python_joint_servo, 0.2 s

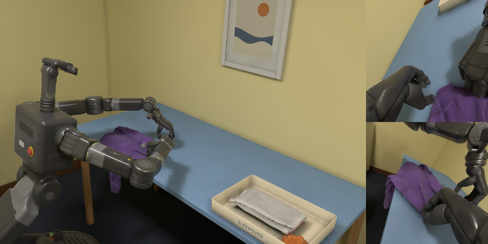R joints 70 66 -66 102 120 -48 -46, 491 -204 803, 0 34 -94, 43 85 31, 0, tips 14 39 125, 22 48 125, 2 48 126, -13 47 121, -28 49 109. L joints 99 -13 -81 38 81 -62 2, 630 -173 849, -6 6 -100, -65 75 8, 27, tips 15 -26 124, 21 -67 125, 4 -68 125, -12 -67 122, -27 -70 109. Torso joints 169. Base. Camera -558 -1467 1721, 66 64 -40, 71 -71 3
right.servo_j([1.222, 1.151, -1.157, 1.779, 2.102, -0.841, -0.798])
right.gripper.move(0.000)
right.move_thumb(0.014, 0.039, 0.125)
right.move_index(0.022, 0.048, 0.125)
right.move_middle(0.002, 0.048, 0.126)
right.move_ring(-0.013, 0.047, 0.121)
right.move_little(-0.028, 0.049, 0.109)
left.servo_j([1.730, -0.233, -1.422, 0.666, 1.413, -1.082, 0.043])
left.gripper.move(0.027)
left.move_thumb(0.015, -0.026, 0.124)
left.move_index(0.021, -0.067, 0.125)
left.move_middle(0.004, -0.068, 0.125)
left.move_ring(-0.012, -0.067, 0.122)
left.move_little(-0.027, -0.070, 0.109)
torso.move(0.169)
base.move(0.000, 0.000, 0.000)

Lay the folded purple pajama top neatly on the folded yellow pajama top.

right.servo_j([1.225, 1.153, -1.156, 1.781, 2.102, -0.842, -0.796])
right.move_thumb(0.019, 0.072, 0.109)
right.move_index(0.018, 0.030, 0.116)
right.move_middle(0.005, 0.038, 0.121)
right.move_ring(-0.013, 0.048, 0.121)
right.move_little(-0.028, 0.050, 0.109)
left.servo_j([1.763, -0.214, -1.464, 0.688, 1.480, -1.067, 0.029])
left.gripper.move(0.026)
left.move_thumb(0.015, -0.025, 0.124)
left.move_index(0.021, -0.068, 0.125)
left.move_middle(0.004, -0.069, 0.125)
torso.move(0.168)
